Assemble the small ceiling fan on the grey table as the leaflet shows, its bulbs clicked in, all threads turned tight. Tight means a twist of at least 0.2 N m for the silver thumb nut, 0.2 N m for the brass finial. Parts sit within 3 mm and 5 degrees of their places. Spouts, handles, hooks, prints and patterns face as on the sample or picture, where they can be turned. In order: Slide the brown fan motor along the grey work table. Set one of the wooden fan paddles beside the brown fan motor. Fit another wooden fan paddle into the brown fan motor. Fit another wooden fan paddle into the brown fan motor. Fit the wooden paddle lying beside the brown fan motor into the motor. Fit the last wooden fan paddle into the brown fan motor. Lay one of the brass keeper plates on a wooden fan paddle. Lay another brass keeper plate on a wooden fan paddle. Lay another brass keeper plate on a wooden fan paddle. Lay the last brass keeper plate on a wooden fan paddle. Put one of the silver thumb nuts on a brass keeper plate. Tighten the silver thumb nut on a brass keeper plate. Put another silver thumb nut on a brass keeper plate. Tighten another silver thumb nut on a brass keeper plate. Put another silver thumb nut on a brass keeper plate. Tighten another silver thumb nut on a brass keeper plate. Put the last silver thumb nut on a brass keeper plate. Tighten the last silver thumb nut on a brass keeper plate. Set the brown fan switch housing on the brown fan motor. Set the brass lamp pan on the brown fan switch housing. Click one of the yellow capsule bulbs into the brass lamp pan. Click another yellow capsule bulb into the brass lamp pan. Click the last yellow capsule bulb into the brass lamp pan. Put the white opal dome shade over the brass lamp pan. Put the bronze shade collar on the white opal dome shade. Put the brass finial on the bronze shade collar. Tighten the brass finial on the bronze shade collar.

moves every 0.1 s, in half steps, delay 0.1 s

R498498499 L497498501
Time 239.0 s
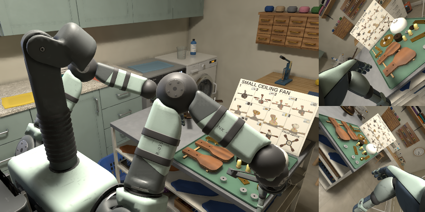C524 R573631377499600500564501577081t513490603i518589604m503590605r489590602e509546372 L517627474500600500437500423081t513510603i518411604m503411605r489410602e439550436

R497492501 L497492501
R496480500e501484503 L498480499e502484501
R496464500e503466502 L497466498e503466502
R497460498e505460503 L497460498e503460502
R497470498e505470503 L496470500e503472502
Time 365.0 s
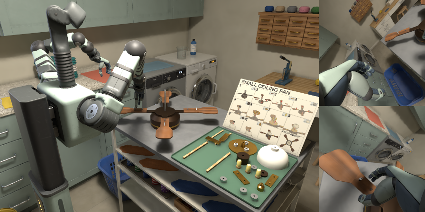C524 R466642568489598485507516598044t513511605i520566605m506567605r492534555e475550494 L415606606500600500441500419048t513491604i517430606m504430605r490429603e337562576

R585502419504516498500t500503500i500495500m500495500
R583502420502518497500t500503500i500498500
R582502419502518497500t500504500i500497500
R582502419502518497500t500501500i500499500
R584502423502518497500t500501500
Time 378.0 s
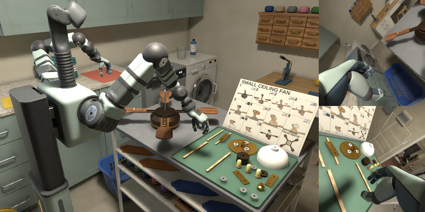C524 R547641490501600503589500454030t513519604i520561605m505561606r492534556e496546462 L416606606500600500441500419048t513491604i517430606m504430605r490429603e337562576

R576500420498524499500
R574500424497524501500
R574498424497524501500
R574498424500522500500
R575498422500522500500
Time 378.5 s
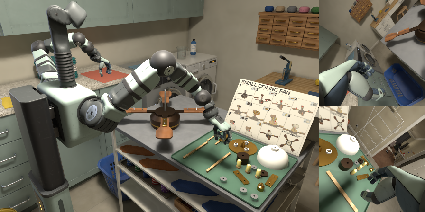C524 R567641470500600501576500436030t513519604i520561605m505561606r492534556e503552455 L416606606500600500441500419048t513491604i517430606m504430605r490429603e337562576

R574498421498524499500
R571498424498524499500
R567498431498520499500
R558496442498516499500
R534496465498510499500
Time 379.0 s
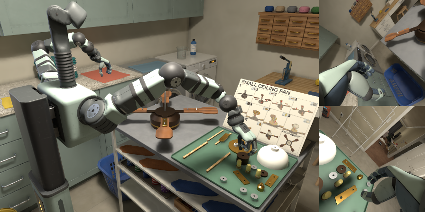C524 R587641451500600500562500422030t513519604i520561605m505561606r492534556e510562455 L416606606500600500441500419048t513491604i517430606m504430605r490429603e337562576

hold
hold
R496498500
hold
hold
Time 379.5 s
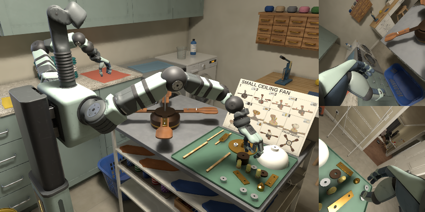C524 R590641448500600500560499420030t513519604i520561605m505561606r492534556e512566456 L416606606500600500441500419048t513491604i517430606m504430605r490429603e337562576

R497502501
hold
hold
hold
B502502505
B508509518
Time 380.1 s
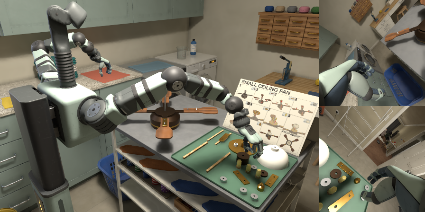C524 R590641449500600500560499420030t513519604i520561605m505561606r492534556e512566456 L416606606500600500441500419048t513491604i517430606m504430605r490429603e337562576

B515519536
R496496510500500500500 B522528551
B526532560
R493494507 B527534563
B523530557
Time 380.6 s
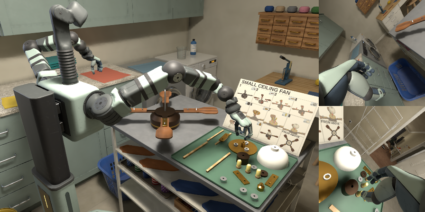C524 R590641489500600500570500429030t513519604i520561605m505561606r492534556e512566486 L396606621500600500453500412048t513491604i517430606m504430605r490429603e322562581

B519524546
B511514527
hold
hold
hold
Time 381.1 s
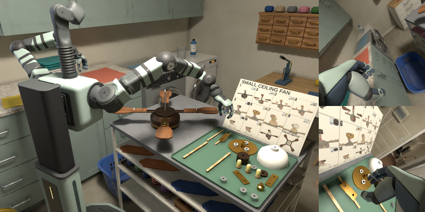C524 R583641529501600500579499439030t513519604i520561605m505561606r492534556e507566514 L372607633501600500465500406048t513491604i517430606m504430605r490429603e306562582

hold
hold
hold
hold
hold
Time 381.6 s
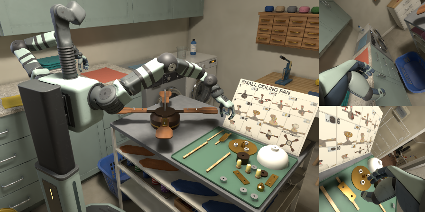C524 R584641528500600500579500439030t513519604i520561605m505561606r492534556e508566514 L374606632500600500465500406048t513491604i517430606m504430605r490429603e307562582

hold
hold
R498518499
R500540500
R500564500
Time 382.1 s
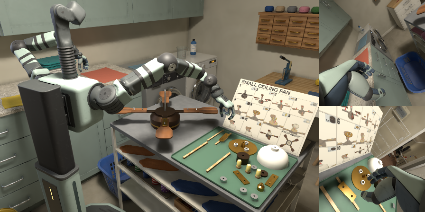C524 R584642528500600500579500439030t513519604i520561605m505561606r492534556e508567514 L374606632500600500465500406048t513491604i517430606m504430605r490429603e306562582

R503574499
R501568498
R501550498500500500500
R499526497
R498508499
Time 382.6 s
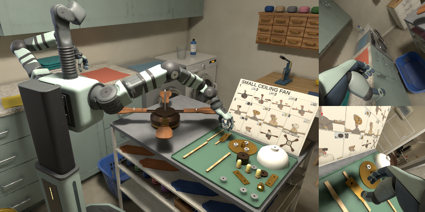C524 R585659528500600500579500439030t513519604i520561605m505561606r492534556e511577516 L374606632500600500465500406048t513491604i517430606m504430605r490429603e306562582

hold
hold
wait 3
R497496498
hold
hold
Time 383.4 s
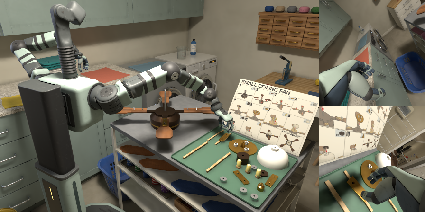C524 R585660528500600500579500439030t513519604i520561605m505561606r492534556e511577516 L374606632500600500465500406048t513491604i517430606m504430605r490429603e306562582

R498498499
hold
R498508499
R499526497
R500542496500502500500
R502546497
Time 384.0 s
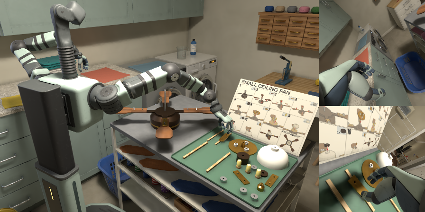C524 R584664528500600500579500439030t513519604i520561605m505561606r492534556e512579517 L374606632500600500465500406048t513491604i517430606m504430605r490429603e306562582

R502542497
R499532497
R498518499
R498508499
R498500499
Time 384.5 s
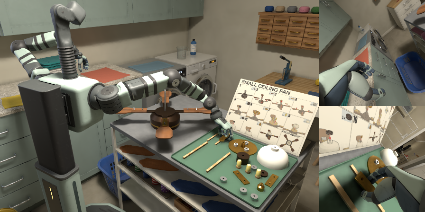C524 R585673528500600500579500438030t513519604i520561605m505561606r492534556e513586518 L374606632500600500465500406048t513491604i517430606m504430605r490429603e306562582

hold
Rt500503500i500496500m500496499
Rt500505500i500495500m500494499
Ri500495500m500494500
Rt500499500i500495500m500495500
Rt500504499i500498499m500499499r500500499
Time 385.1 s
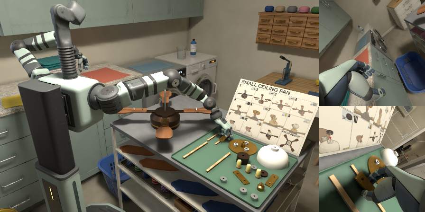C524 R585673528500600500579500438024t513521605i520557606m505557605r492534556e513586518 L374606632500600500465500406048t513491604i517430606m504430605r490429603e306562582

Rt501511497i499496498m500497498r500500498
Rt502519495i499494498m500495497r500500497
Rm500494497
Ri499492498m500493497r500500498
Ri499491498r500500498
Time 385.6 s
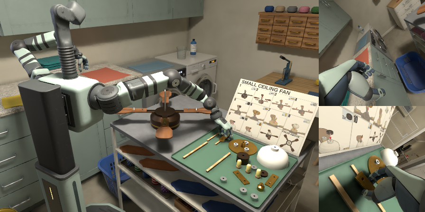C524 R585673528500600500579500438021t513523604i520557605m505557605r492534553e513586518 L374606632500600500465500406048t513491604i517430606m504430605r490429603e306562582

Rr500500498
Rr500500498
hold
R497492498m499492498r500500498
R497480498500502500500
R491460506500510500500
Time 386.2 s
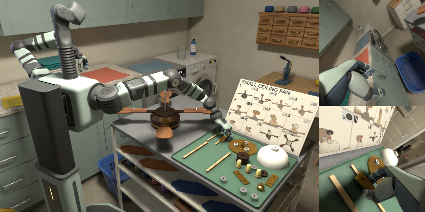C524 R585672528500600500579500438021t513522604i520556605m506556605r492534550e513586518 L374606632500600500465500406048t513491604i517430606m504430605r490429603e306562582

R480442520500520500500r500501498
R461434539500530500500
R444434559500534500500
R433438569500538500500
R430440574500538500500r500501499
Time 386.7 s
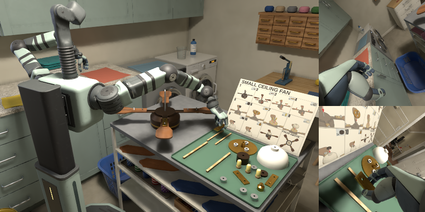C524 R578659535500600500565500424021t513522604i520556605m505556605r492535548e508582525 L374606632500600500465500406048t513491604i517430606m504430605r490429603e306562582

R431442572500538500500e440536580
R430440574500538500500e435544580
R429440576500538500500
R427440574502538501500
R427444570502538501500
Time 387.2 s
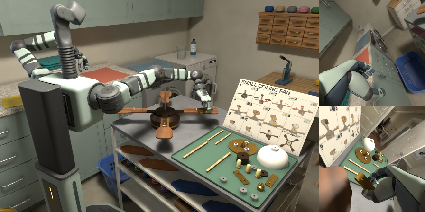C524 R561644555501600500535500406021t513522604i520556605m505556605r492536547e493589544 L374606632500600500465500406048t513491604i517430606m504430605r490429603e306562582

R432448563501538503500e479502515
R446472549501536503500e495502504
R467506526499532502500e512518496
R486524508499522502500
R497516498502510501500
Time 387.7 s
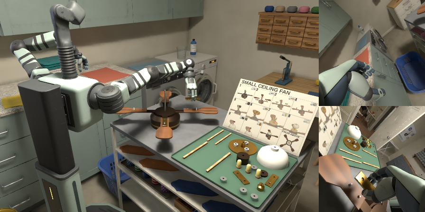C524 R545635571500600500503500400021t513522604i520556605m505556605r492536547e487591548 L373606632500600500465500406048t513491604i517430606m504430605r490429603e306562582

hold
hold
R497498493
hold
hold
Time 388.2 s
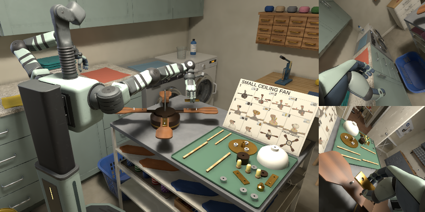C524 R545637571500600500499500400021t513522604i520556605m505556605r492536547e488593548 L374606632500600500465500406048t513491604i517430606m504430605r490429603e306562582

hold
hold
R498498492
hold
Rt500515496m500492497r500501500
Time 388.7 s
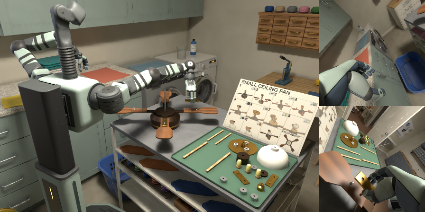C524 R545637571500600500499500400021t513522604i520556605m505556605r492536547e488593548 L374606632500600500465500406048t513491604i517430606m504430605r490429603e306562582

hold
hold
R500520496497502501500
R502540494496502502500e514530492
R504548493497502505500e518526490
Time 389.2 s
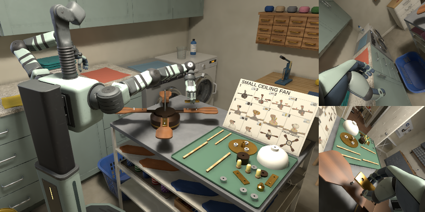C524 R545640571500600499498499400021t512522604i520556605m505556605r492537547e489594548 L374606632500600500465500406048t513491604i517430606m504430605r490429603e306562582

R503538495e513518491
R499524494t502516496i499493498e506516494
Re501508498
hold
hold
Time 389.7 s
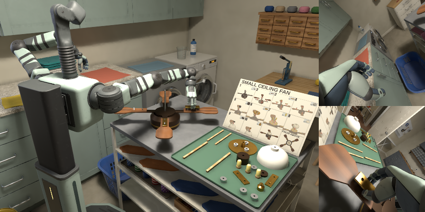C524 R546647571498600498497498400021t512522604i520556605m505556605r492537547e491598546 L374606632500600500465500406048t513491604i517430606m504430605r490429603e306562582

hold
R499498494
hold
Re503504499
R499504494e503502499
R498510496e503504499
R498510496e503502499
